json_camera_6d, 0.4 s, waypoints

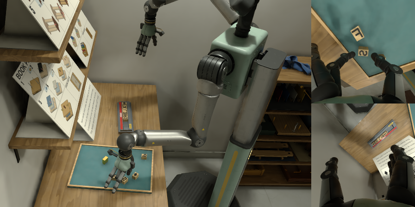R -43 -316 1692, -8 79 61, -54 48 -70, 126, tips 0 -75 145, 23 74 147, 0 74 147, -23 74 147. L -149 350 1427, -8 79 61, 58 -46 67, 39, tips 0 29 145, 23 -102 129, 0 -27 146, -23 -102 129. Base. Camera 1205, 9 -79 -61
{"right": {"position": [-0.043, -0.316, 1.692], "rotation": [0.839, 0.385, -0.385, -0.538, 0.477, -0.695], "gripper": 0.126, "thumb": [0.000, -0.075, 0.145], "index": [0.023, 0.074, 0.147], "middle": [0.000, 0.074, 0.147], "ring": [-0.023, 0.074, 0.147]}, "left": {"position": [-0.149, 0.350, 1.427], "rotation": [-0.809, -0.411, 0.420, 0.581, -0.458, 0.672], "gripper": 0.039, "thumb": [0.000, 0.029, 0.145], "index": [0.023, -0.102, 0.129], "middle": [0.000, -0.027, 0.146], "ring": [-0.023, -0.102, 0.129]}, "base": [0.000, 0.000, 0.000]}

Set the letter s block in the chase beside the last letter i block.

{"right": {"position": [-0.043, -0.317, 1.693], "rotation": [0.838, 0.386, -0.385, -0.538, 0.476, -0.696], "gripper": 0.126, "thumb": [0.000, -0.075, 0.145], "index": [0.023, 0.074, 0.147], "middle": [0.000, 0.074, 0.147], "ring": [-0.023, 0.074, 0.147]}, "left": {"position": [-0.150, 0.361, 1.436], "rotation": [-0.804, -0.416, 0.425, 0.588, -0.453, 0.670], "gripper": 0.027, "thumb": [0.000, 0.023, 0.145], "index": [0.023, -0.102, 0.129], "middle": [0.000, -0.019, 0.146], "ring": [-0.023, -0.102, 0.129]}, "base": [0.000, 0.000, 0.000]}
